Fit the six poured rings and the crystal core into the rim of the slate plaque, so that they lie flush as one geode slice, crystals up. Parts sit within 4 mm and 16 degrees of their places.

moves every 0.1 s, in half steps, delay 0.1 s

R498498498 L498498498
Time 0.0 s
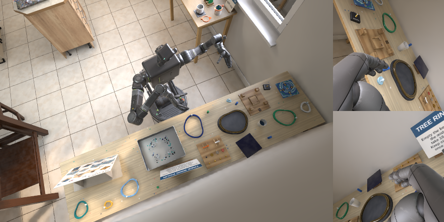C570 R512817377596527511507513401096t515488623i521606624m504606625r487607622l472604602e412832349 L593828461478524406407464513096t515512623i521394624m504394625r487393622l472396602e556877539

R498492498 L498492498
R496478501e501488506 L498478500e505488493
R496460503e500476510 L498460502e506474491
R496444503498500498500e497460515 L496444503500500498500e508458490
R498440500e496454513 L496438501e513450493
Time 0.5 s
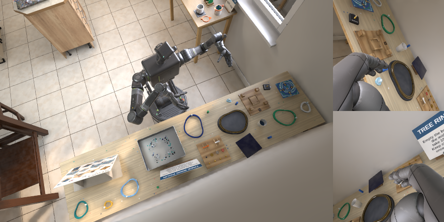C570 R512811377596527511507513401096t515488623i521606624m504606625r487607622l472604602e412830350 L593823462478524405407465513096t515512623i521394624m504394625r487393622l472396602e557874538

R498442498e496454513 L498440498500500500500e513450493
R499446496e496456513 L499446496e509452494
R499454496502500500500e494460511 L499454496e503456495
R499456496e494460511 L499454496e503456495
R499458496e496462511 L499454496e505458493
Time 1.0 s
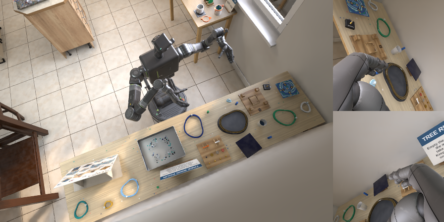C570 R512798378596527511507513401096t515488623i521606624m504606625r487607622l472604602e411819353 L593810462478524405407465513096t515512623i521394624m504394625r487393622l472396602e560863537

R501464494e496468509 L499460494e502464489
R501476494e496480509 L501474494e497476486
R499492494502500502500e499494504 L499490496e494492489
Le497500495
hold
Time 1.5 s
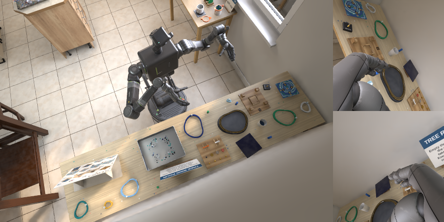C570 R512793377596527511507514401096t515488623i521606624m504606625r487607622l472604602e410813355 L593804461478524405407465513096t515512623i521394624m504394625r487393622l472396602e559856535

L500496498
hold
hold
R500500500
R500504502506498499500
R501510506512494500500
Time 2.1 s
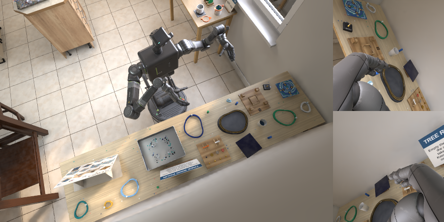C570 R512793377596527511507514401096t515488623i521606624m504606625r487607622l472604602e410814355 L593804461478524405407465513096t515512623i521394624m504394625r487393622l472396602e560856534

R500516508522492498500
R498524513530490498500
R498528519538486497500
R496530523544484495500
R495530527552482494500
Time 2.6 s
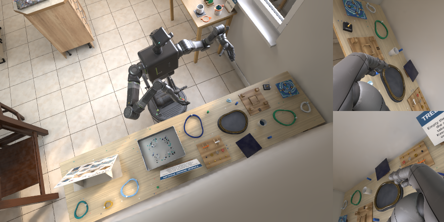C570 R513798381595522524516535408096t515488623i521606624m504606625r487607622l472604602e408819356 L593804461478524405407465513096t515512623i521394624m504394625r487393622l472396602e560856534

R494528532560482494500e476542511
R491524534568482493500e472544514
R485518536576482491500
R479512537584482490500
R474500534591482488500
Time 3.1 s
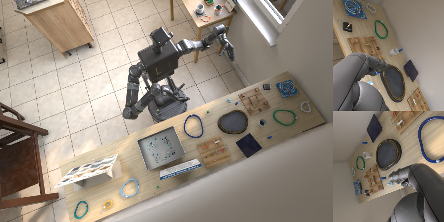C570 R510803390590497543530576442096t515488623i521606624m504606625r487607622l472604602e403830359 L593804461478524405407465513096t515512623i521394624m504394625r487393622l472396602e559856534

R469490527597484487500e459558531
R464480515604486488500e454554534
R460470502609488486500e451552538
R455464489615488485500e450554547
R449462469617492485500e447552551
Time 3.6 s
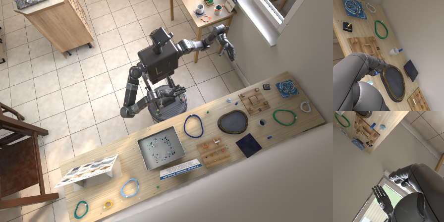C570 R502797395583454531542589520096t515488623i521606624m504606625r487607622l472604602e393843366 L593804462478524405407465513096t515512623i521394624m504394625r487393622l472396602e560856534

R445462450622494486500e445548554
R442466432624496486500e446544556 L497498496502500500500
R438474414627496483500e445538560
R435486399627498483500e443532562
R433502389625500483500e443526562
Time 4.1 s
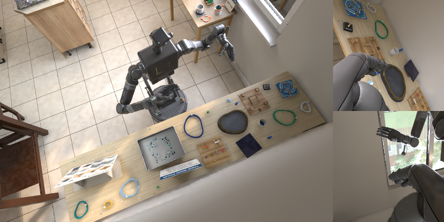C570 R489789378576440476546524585096t515488623i521606624m504606625r487607622l472604602e380854379 L593804461478524406407465513096t515512623i521394624m504394625r487393622l472396602e560856535

R430518383626502485500e445520562
R430536381623504484500e445514562
R428552386621506484500e447506561
R430570392619506483500e448500559
R430582404613508484500
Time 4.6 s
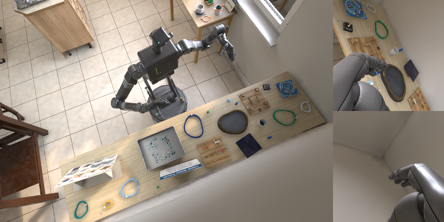C570 R472798350570483431545435562096t515488623i521606624m504606625r487607622l472604602e366857393 L593804461478524406407465513096t515512623i521394624m504394625r487393622l472396602e560856535

R432592416609510485500
R435596429605510485500
R438598445599512485500
R441598459593512486500e463482542 L502500498
R446594474585512487500e469482537
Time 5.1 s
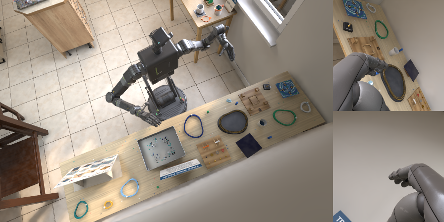C570 R456822333566537435536408485096t515488623i521606624m504606625r487607622l472604602e354854405 L592804461478524406407465513096t515512623i521394624m504394625r487393622l472396602e560856535

R452588485580512490500e470478532
R456582494574512492500e473476528
R462572501566510493500e476478523
R467566507560510492500e480480520
R471554510552508494500e483482518
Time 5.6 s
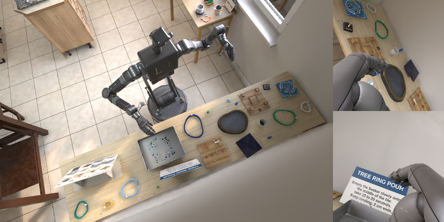C570 R444845332566566464524436427096t515488623i521606624m504606625r487607622l472604602e346848413 L593804461478524406407465513096t515512623i521394624m504394625r487393622l472396602e560856535

R478544511544508495500e486482513
R482536510534506497500
R487528509526506499500
R491520506518504498500
R495510503512502500500
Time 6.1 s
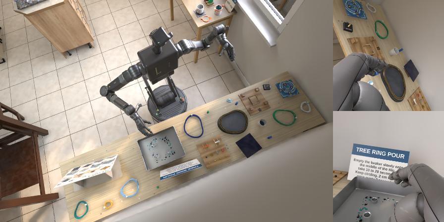C570 R440853335567572479519457412096t515488623i521606624m504606625r487607622l472604602e344845415 L593804461478524406407465513096t515512623i521394624m504394625r487393622l472396602e560856535

hold
R500500498
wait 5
R501498496
hold
hold
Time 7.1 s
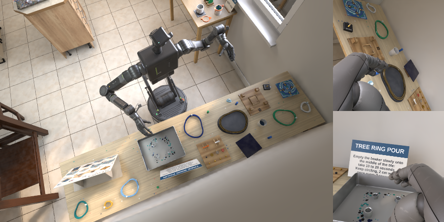C570 R439854336567572481518459410096t515488623i521606624m504606625r487607622l472604602e343844416 L593804461478524406407465513096t515512623i521394624m504394625r487393622l472396602e560856535

R502500498
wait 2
Lm500502500
Li498500500m500519499r500511501l500502501
Li496500500m500544485r500542494l502524507
Li495500500m501556462r502564467l506554496
Li496500500m502543456r503553448l507562468
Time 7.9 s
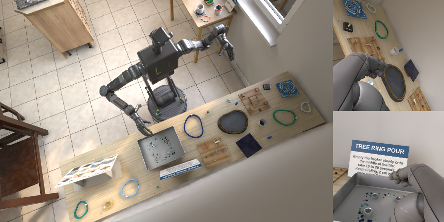C570 R439854335567572481518460410096t515488623i521606624m504606625r487607622l472604602e344844415 L593804461478524406407465513093t515512623i519394624m504414623r487408622l472401605e560856535

Lm502520467r502525452l504540454
Lm501505486l502513464
Lm501501493
Li500503501m500500495r500500497l501499493
L494506489500504498500t500494501i500511501
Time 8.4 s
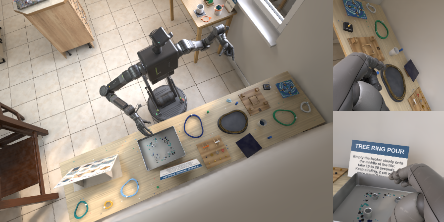C570 R439854335567572481518459410096t515488623i521606624m504606625r487607622l472604602e344844415 L593804461478524406407465513072t515512623i515395624m506457578r490460567l478461564e560856535

L485518474501510494500t500489501i500516501
L468536453499518486500t500488501i500514500
L457554435500528480500t500487500i500512500
L448564423499532476500t500487500i500513500
L445566419501534475500t500487500i500513500
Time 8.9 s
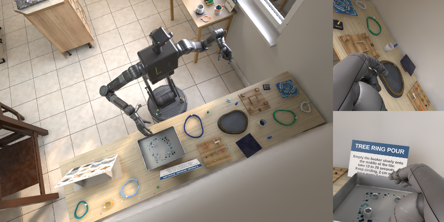C570 R439854335567572481518459410096t515488623i521606624m504606625r487607622l472604602e344844415 L587810454470526408407472523050t515499624i515413625m506457574r490460566l479460559e556861533

L445566417501534473500t500487500i500512500
L443566418501534473500t500489500i500512500
L445564419499534476500t500490500i500504500
L445564419501534475500t500491500i500504500
L445566419501534473500t500501500
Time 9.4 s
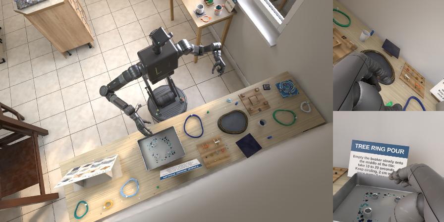C570 R439854335567572481518459410096t515488623i521606624m504606625r487607622l472604602e344844415 L573826436452535420413491549023t515481624i516431625m506457574r490460566l479460559e548869528

L445566419501534473500t501491498i501514497m500500499r500500499l500500499
L445566419501534475500t500499500i499502500m500500501r500500501l500501500
L445566417501534475500t500496500m500500501r500500501e509514462
L445566419501534473500t500497500i500501500m500500501r500500501
L443566418499534474500t501482495i503517494m500500497r500499498l501499498
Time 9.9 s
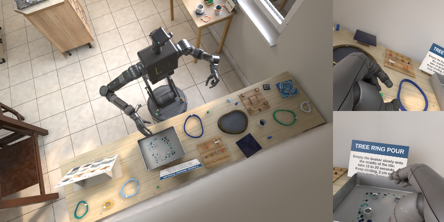C570 R439854335567572481518459410096t515488623i521606624m504606625r487607622l472604602e344844415 L557844415439548437433509573014t515475624i515434625m506457575r490460566l478461559e549874519

L443566419501534473500t500499500i500499500m500500499r500499500l501500500
L443566418501534475500t499503501i499493502r500500501
L445566417501534473500m500500502r500500501l500500501
L445566417501532473500e509512423
L445568419501532473500
